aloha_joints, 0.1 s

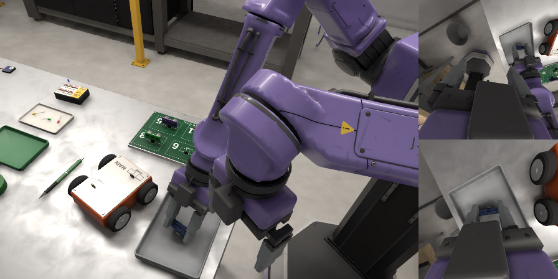R joints 139 10 5 111 52 -1 -75, 565 -217 32, 48 16 -87, 31 -95 0, 44. L joints 121 -11 62 46 -10 -109 84, 552 -72 236, 0 0 -100, 0 -100 0, 94. Torso joints 656. Camera 732 68 639, -43 -55 -72, -82 57 6
[2.115, -0.189, 1.076, 0.806, -0.171, -1.907, 1.468, 1.00, 2.430, 0.177, 0.090, 1.939, 0.903, -0.012, -1.308, 0.47, 0.656]

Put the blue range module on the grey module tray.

[2.116, -0.188, 1.076, 0.807, -0.171, -1.906, 1.468, 1.00, 2.410, 0.197, 0.103, 1.934, 0.886, 0.012, -1.322, 0.42, 0.656]
